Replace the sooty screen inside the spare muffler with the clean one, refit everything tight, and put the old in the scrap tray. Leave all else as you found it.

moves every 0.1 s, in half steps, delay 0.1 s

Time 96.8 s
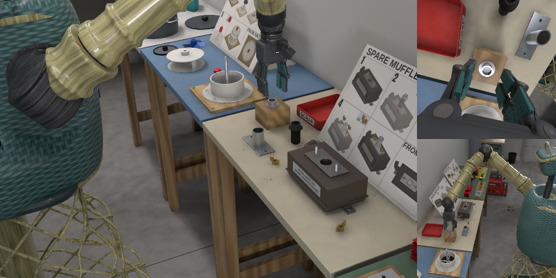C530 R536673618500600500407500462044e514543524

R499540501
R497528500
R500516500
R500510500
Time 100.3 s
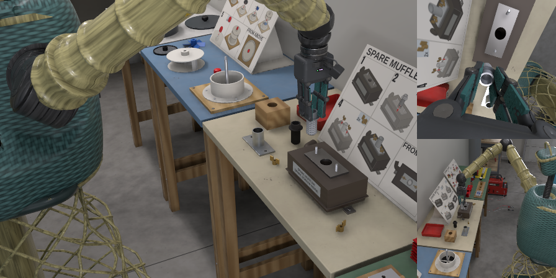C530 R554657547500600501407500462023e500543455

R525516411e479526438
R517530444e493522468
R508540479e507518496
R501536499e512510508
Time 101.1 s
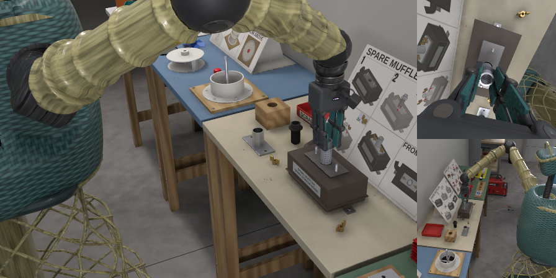C530 R559666528500600500407500463023e498550443

hold
hold
hold
R499518501
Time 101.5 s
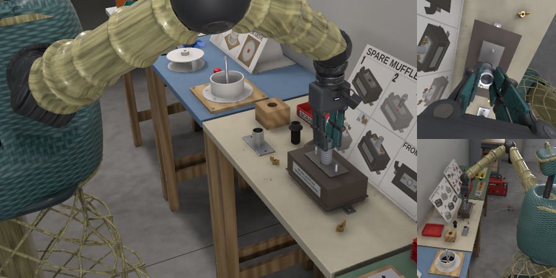C530 R559666528500600500407500463023e498550442

R499538501
R499546501
R500542503
R499530501e511514503
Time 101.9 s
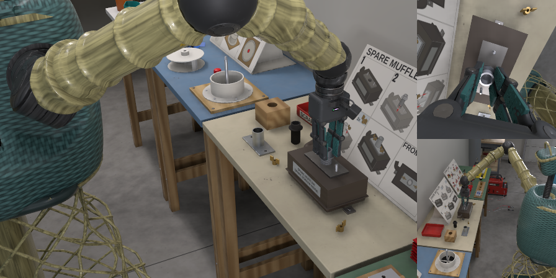C530 R559674528499600500407500463023e500552444

R500516500
R497508500
R499504501500500500523
hold
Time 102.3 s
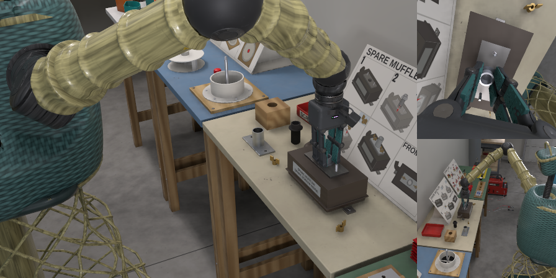C530 R559677528500600500407500463023e502554445

hold
hold
hold
hold
R494476508
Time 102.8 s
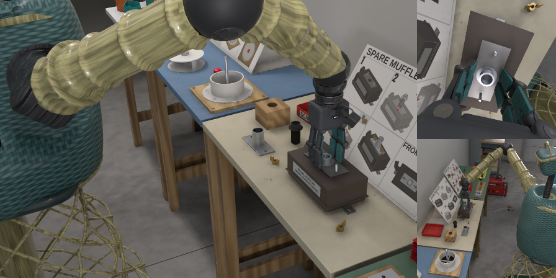C530 R559677528500600500407500463046e502554445

R486456518
R469460546e496472520
R451478574500500500510e509472543
R443494586e515470559
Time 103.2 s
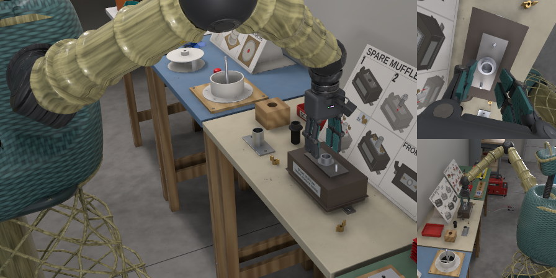C530 R556671533500600500407500463046e501550447

R443498589e516472566
R441498587500500500500e517474570
R440498589e517476570
R440500589e516476575
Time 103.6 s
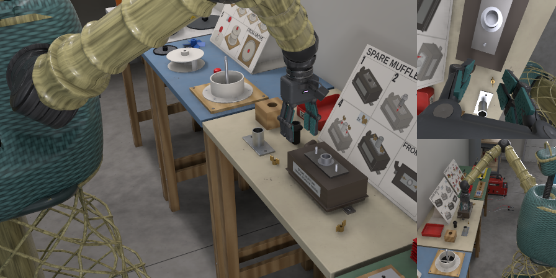C530 R544670551500600500407500463056e504544461

R441500587e513478577
R441500587e511480579
R443502586e511484581
R447518579e515492583
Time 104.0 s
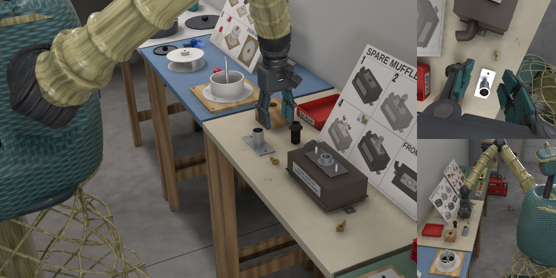C530 R531670570500600499407500463056e507539479

R455536567
R471546542
R488544519
R498528504
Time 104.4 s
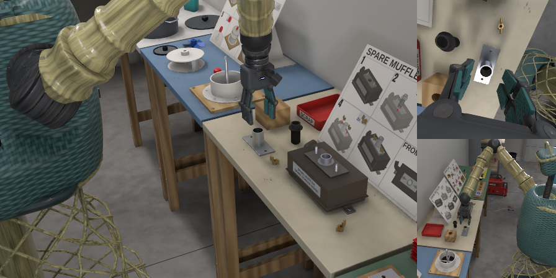C530 R522677584500600499407500463056e511538496

R500510500
hold
hold
R500518500
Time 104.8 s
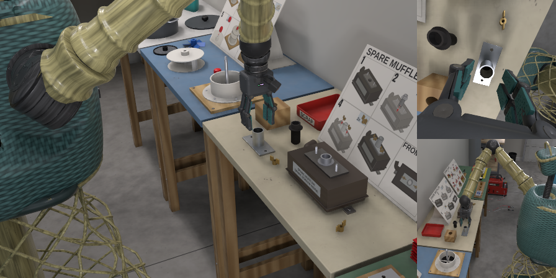C530 R522680585500600500407500463056e512539499

R499540501500498500490e516520515
R499550501
R499548501
R499536501
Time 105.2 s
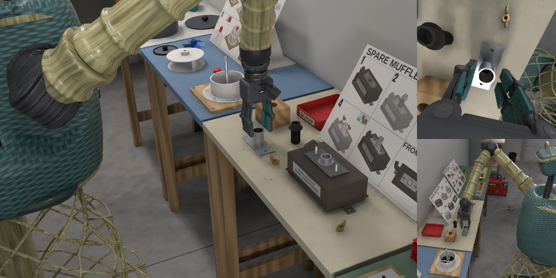C530 R522687585500600500408500462046e515543502

R499524501
R500512500
hold
hold
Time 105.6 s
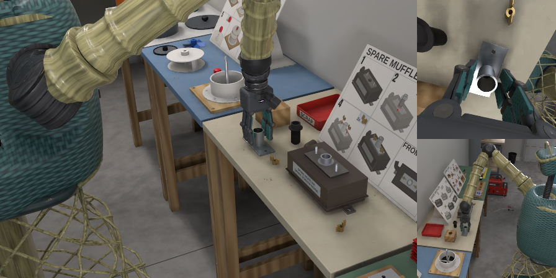C530 R522693585500600500408500462046e516545506

R500500500500500500460
R500500500500500500460
R500500500500500500460
R499500501500500500466
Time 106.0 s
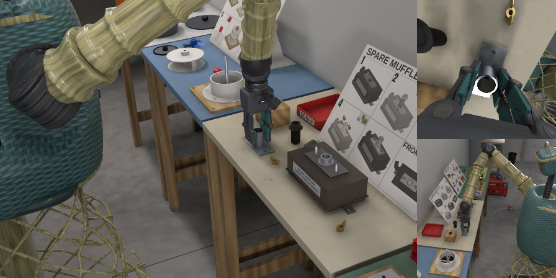C530 R522693585500600500408500462032e517545505

hold
hold
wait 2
R500474500e494490481
R500446500e483476466
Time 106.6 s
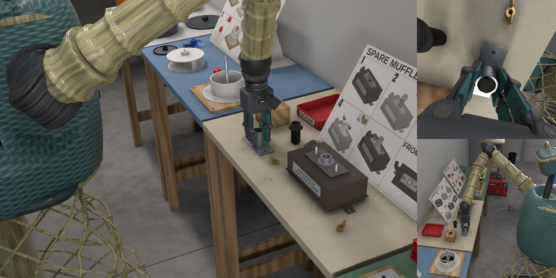C530 R522693585500600500408500462031e517545506

R499418499e473464455
R500402494e466460444
R514400480e466464429
R529412461e468476416
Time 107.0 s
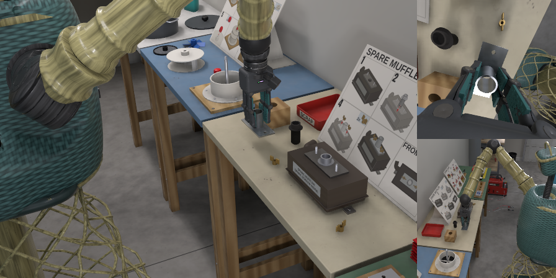C530 R522675584500600500408500462031e511539497

R545440439e475494409
R555468421500502500500e481510407
R559488413e487520410
R559496410e486522416
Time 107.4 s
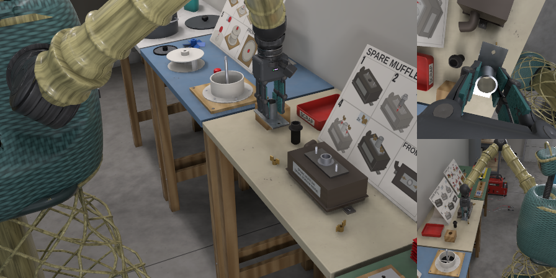C530 R532664570500600500407500462031e506537477

R560498411e486524421
R562498410e484526425
R562500410e484528428
R562500410e483528432
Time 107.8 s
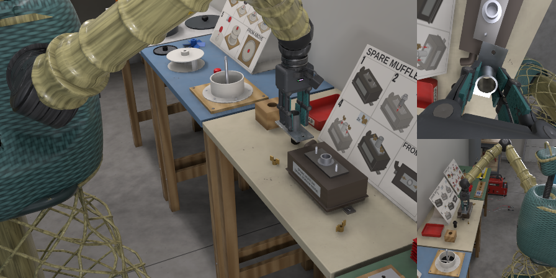C530 R545664551500600501407500462031e502542459

R560500411e484530437
R556502415e485528447
R543510434e491524463
R529518458e498520480
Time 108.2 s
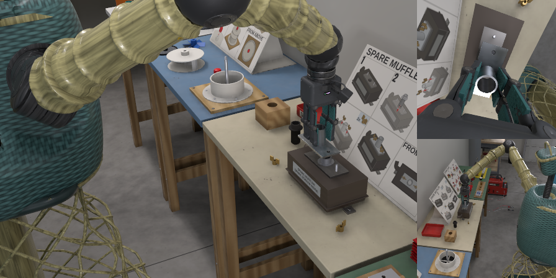C530 R557665532500600501407500462031e499549445

R514512482
R504502496
hold
hold
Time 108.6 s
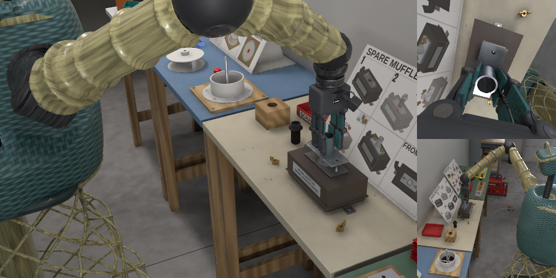C530 R560667528500600500407500462031e498551442

R497500500
R497504500
R499506501
R499508501
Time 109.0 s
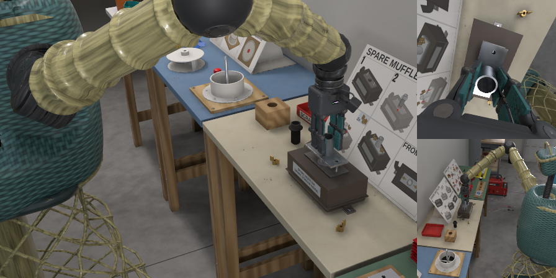C530 R559668528500600500407500462031e498552442

hold
R500500500
hold
hold
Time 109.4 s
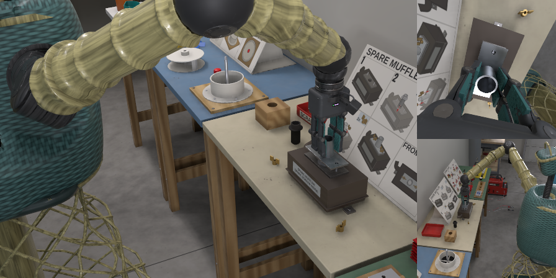C530 R559669528500600500407500462031e499552443

R499502501
R497504503
hold
R499502501
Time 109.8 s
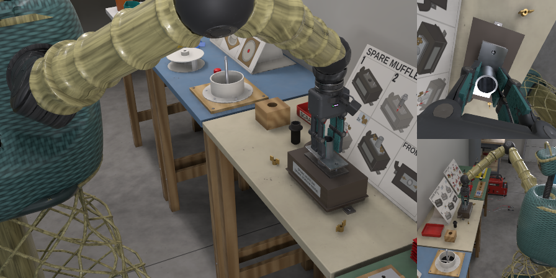C530 R559670528500600500407500462031e499552443

hold
hold
R499500501
R499506501
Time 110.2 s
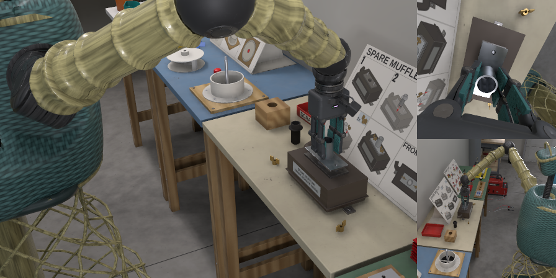C530 R559670528500600500407500462031e499552443

hold
hold
R500496500
R500492500
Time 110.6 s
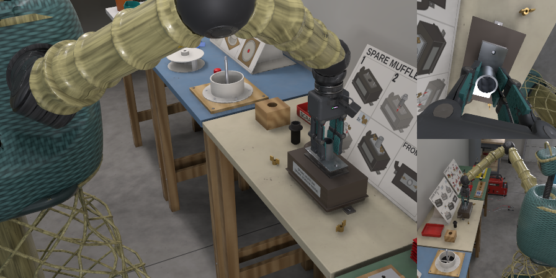C530 R559671528500600500407500462031e500552443

R503490500
hold
R499496499
R496498498
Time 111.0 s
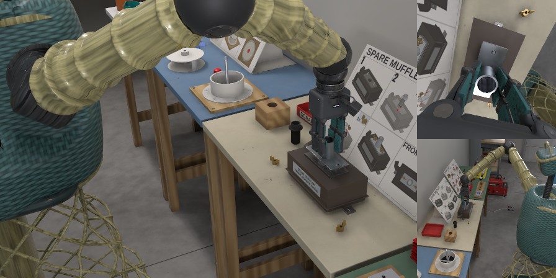C530 R560670528500600500407500462031e499552443

R493498501
R496498504
R498498507
R503496506
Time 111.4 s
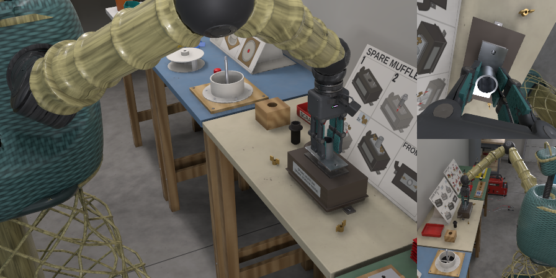C530 R559670528500600500407500462031e499552443

R501496501
R499498499
R497504497
R497506500
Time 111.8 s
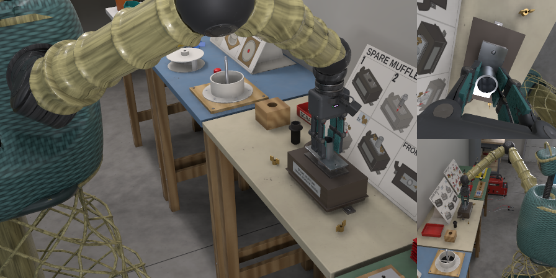C530 R559670528500600500407500462031e499552443

R499504501e504508499
hold
hold
hold
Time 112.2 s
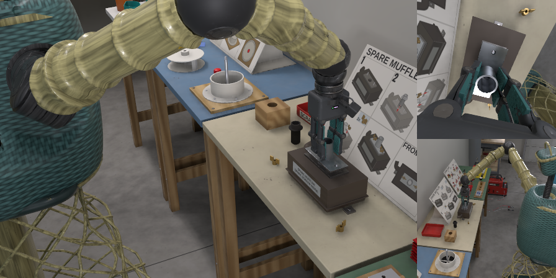C530 R559671528500600500407500462031e500553443

R500496500
R500492500
R501492501
R503494500
R499496499
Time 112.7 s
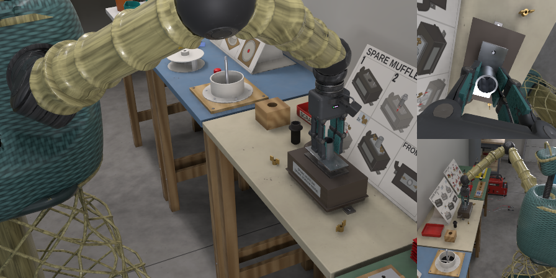C530 R559670528500600500407500462031e500552443

R496498498
R493498501
R496496504
R498496507
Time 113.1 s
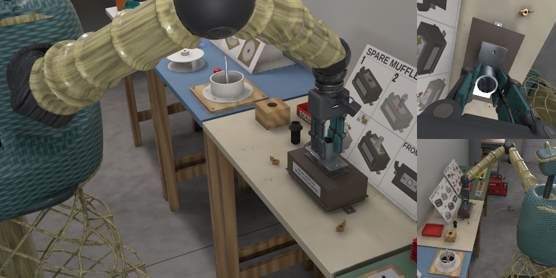C530 R559670528500600500407500462031e499552442

R503496506
R501498501
R499498499
R497502497
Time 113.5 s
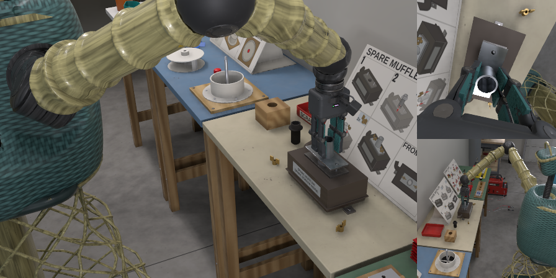C530 R559670529500600500407500462031e500552443

R499506499
R499506501
hold
hold
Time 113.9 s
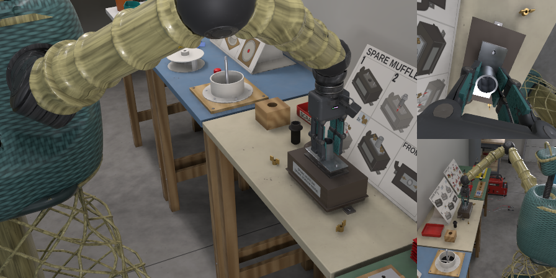C530 R559671528500600500407500462031e500552443

R499496501
R500492503
R503490500
hold
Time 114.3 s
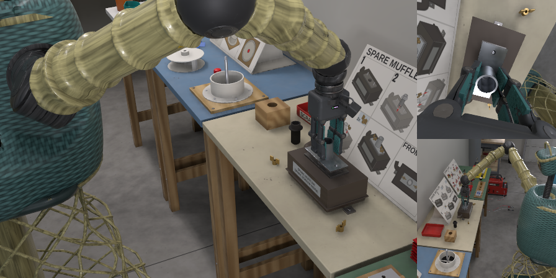C530 R559671528500600500407500462031e500552443

R499496499
R496498498
R494498500
R496498504
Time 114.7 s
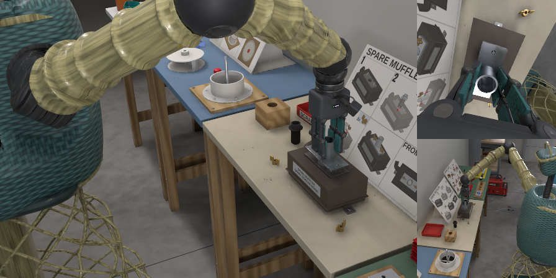C530 R559670528500600500407500462031e499552443

R498498507
R503498506
R501496501
R499498499
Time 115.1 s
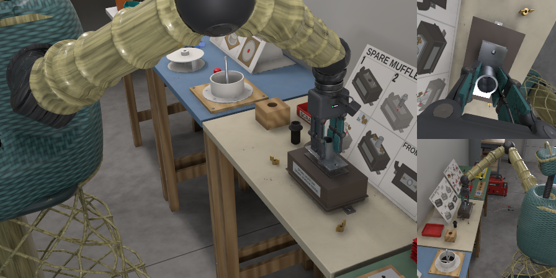C530 R559670529500600500407500463031e500552444

R497502497
R499506499
R499504501
Re503506497
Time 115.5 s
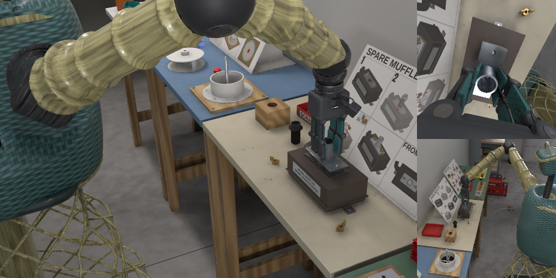C530 R559671528500600500407500462031e500552443

hold
hold
R500496500
R500492500
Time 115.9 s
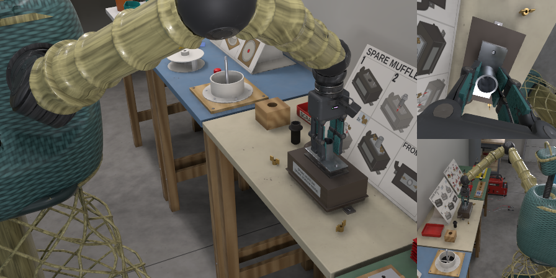C530 R559671528500600500407500462031e500553443

R501490501
R501494501
R500496500
R494498500
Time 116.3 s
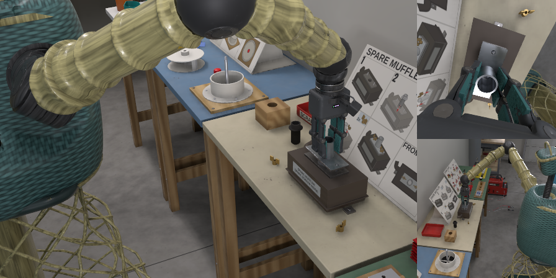C530 R560670528500600500407500462031e500552443

R493498501
R496498504
R498498507
R503496506
